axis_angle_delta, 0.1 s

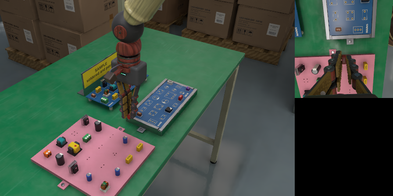R 664 201 95, 0 1 -100, -98 -18 0, 9. Camera 169 679 659, 53 -60 -60, -74 -67 1

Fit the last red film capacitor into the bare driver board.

position: -1.0 -6.5 -0.1; rotation: -0.87 0.49 0.09 0.5; gripper: 0.8
